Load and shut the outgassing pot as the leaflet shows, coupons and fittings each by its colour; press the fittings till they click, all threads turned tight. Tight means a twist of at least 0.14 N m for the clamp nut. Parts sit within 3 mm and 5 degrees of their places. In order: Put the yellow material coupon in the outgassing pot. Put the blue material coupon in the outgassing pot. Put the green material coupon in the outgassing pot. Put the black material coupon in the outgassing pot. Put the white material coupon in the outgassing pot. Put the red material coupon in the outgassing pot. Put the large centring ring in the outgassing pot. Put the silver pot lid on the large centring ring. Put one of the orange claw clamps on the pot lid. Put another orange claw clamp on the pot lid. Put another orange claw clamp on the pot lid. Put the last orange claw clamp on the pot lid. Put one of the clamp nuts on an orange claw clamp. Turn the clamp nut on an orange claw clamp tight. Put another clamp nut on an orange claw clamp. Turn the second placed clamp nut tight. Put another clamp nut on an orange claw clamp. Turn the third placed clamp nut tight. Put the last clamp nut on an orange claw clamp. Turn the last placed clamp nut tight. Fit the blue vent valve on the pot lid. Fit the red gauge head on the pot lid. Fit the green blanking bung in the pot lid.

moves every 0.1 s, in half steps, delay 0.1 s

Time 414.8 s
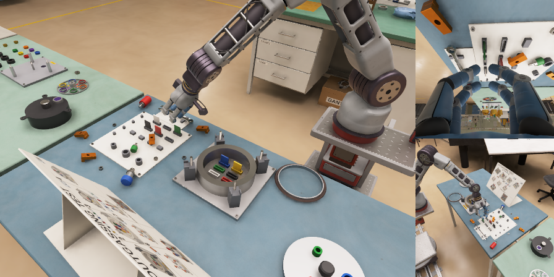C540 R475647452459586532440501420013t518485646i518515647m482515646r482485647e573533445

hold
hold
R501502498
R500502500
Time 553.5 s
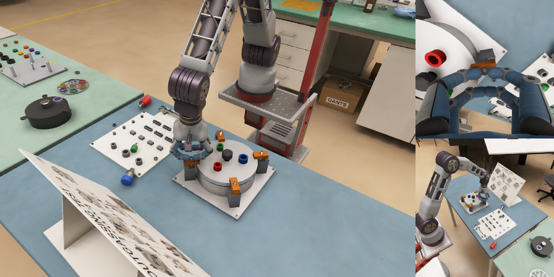C540 R493648402502599514401500511007t518489630i518512631m482506629r482495629e526530462

R515502492500612500500i501469475
R514502490500612500500i501469475
R511502487500614500500i501469475
R509502484501612498500i501469475
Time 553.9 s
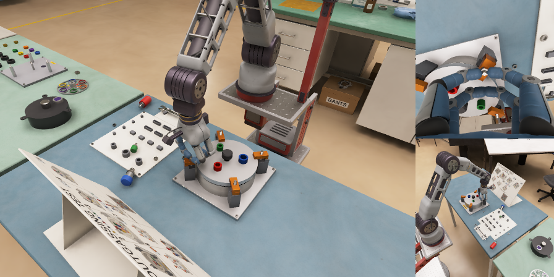C540 R496648400510599508442500581007t517489631i518512631m482506629r482495629e526530463

R505502485501592498500i501469475
R504502489500566500500i501469475
R502502492500544500500
R502502494501530498500
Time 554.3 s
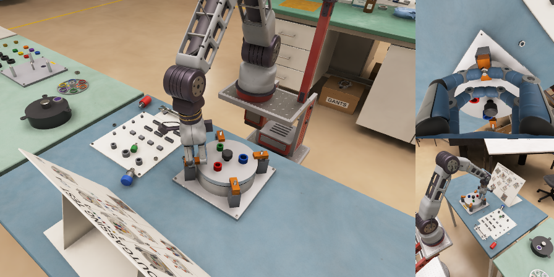C540 R497648397512599501499499600007t517489631i518512631m482506629r482495629e525530464

R501502496500518500500
R501502498500508500500
hold
hold
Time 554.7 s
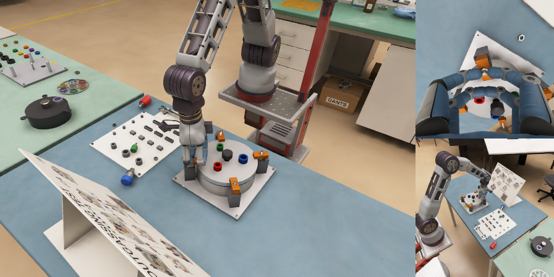C540 R497648397513599499510499599007t517489631i518512631m482506629r482495629e525529464

R501504498498510499500
R501504496500518500500
R501502496501520498500
R501502496501516498500
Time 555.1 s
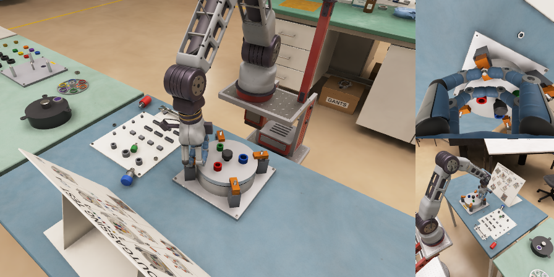C540 R497648397512599498518499598008t517489631i518512631m482506629r482495629e525529464

R501504498500510500500
hold
hold
R500500500500500500500
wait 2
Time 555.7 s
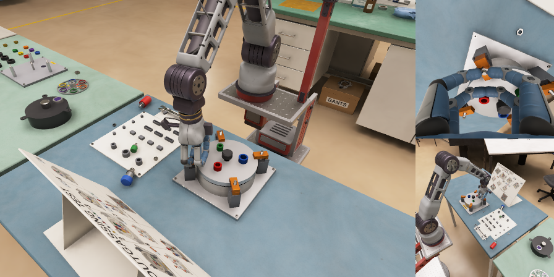C540 R497648396512599497524500597008t517488631i518512632m482506629r482495629e526529464

hold
Rt501518487i500472478m500477482r500523482
Rt501508496i500487493m500489494r500511494
Rt500499500i500499500m500500501r500500501
Ri500501500m500501500r500499500
Rt500499500m500502499r500498499
Rt500499500i500501500r500498499
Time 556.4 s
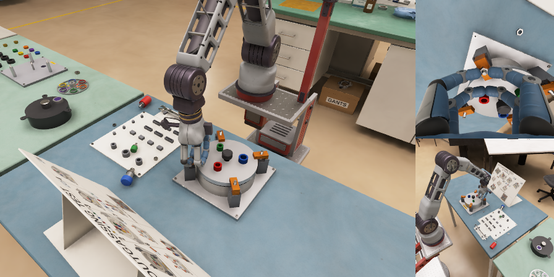C540 R497648396512599497524500597010t517487631i518513632m482508630r482493630e526529465

Rt500497500i500502500m500502499r500497499
Rt500494499i500506499m500507500r500493500
Rt501494499i500507499m500509501r500491501
Rt501497499i500505499
Rt501501500i500500499
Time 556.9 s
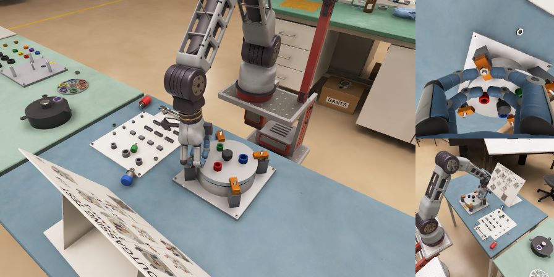C540 R497648396512599497524500597020t517482631i518518631m482513630r482487629e526529464

Ri500498500
hold
R500498500t500501500
R500496500i500499500
R501496498
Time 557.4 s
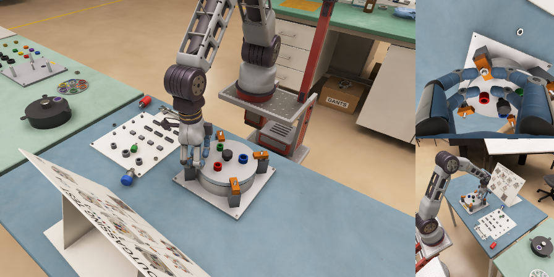C540 R497648396512599497524500597019t518483631i518518631m482517630r482483630e526529464

hold
hold
hold
R500502506501466498500
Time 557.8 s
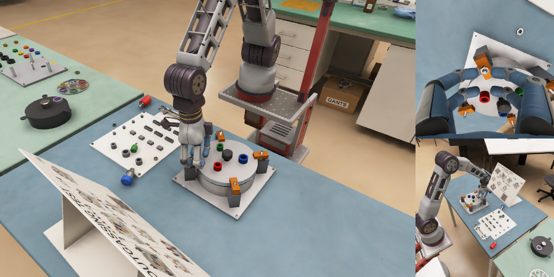C540 R497647396512599497524500597018t518483631i518517631m482517630r482483630e526529465

R501504511501436498500
R501506509500452500500
R501504503t500502500i500498500m500499500r500501500
R500502500500498500500t500505500i500495500m500495500r500504500
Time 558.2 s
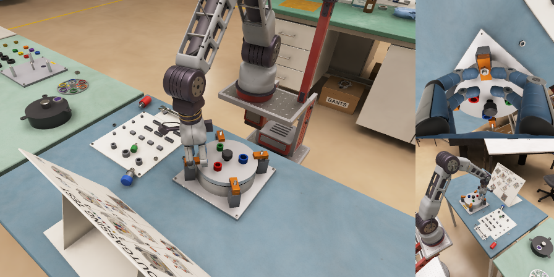C540 R498648398513599501493499600018t518483631i518517631m482517630r482483630e525530464

Ri500495500
Rt500504500i500500499m500495500r500504500
R500502500t500499499i500500499m500495500r500504500
Rm500495500r500504500
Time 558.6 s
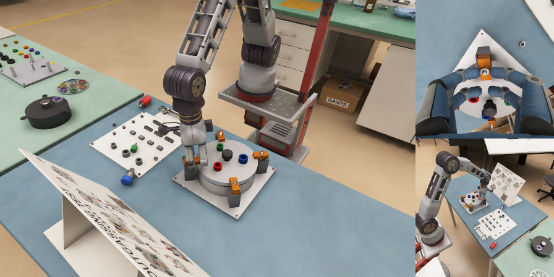C540 R497648398513599501493499600014t518486631i518517631m482512630r482487630e525530464

Rm500495500r500504500
Rt500499500m500495500r500504500
Rm500496500r500504500
Rr500504500
Rt500509496i500488494m500490493r500510493
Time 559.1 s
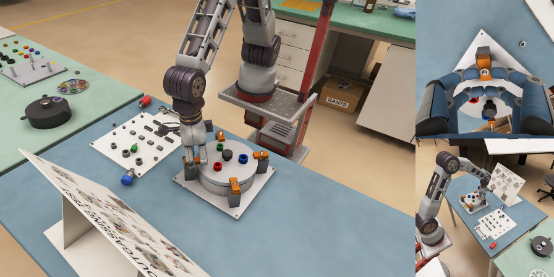C540 R497648398513599501493499600016t518484630i518516630m482506631r482492631e525530464

Rt500516491i500478487m500479484r500520485
Rt500517489i500476484m500477481r500522482
Rt500518488i500477485m500477482r500522483
Rm500477482r500523483
Rt501519488i500476484m500476481r500524482
Rt501519487i500475483m500476480r500524481
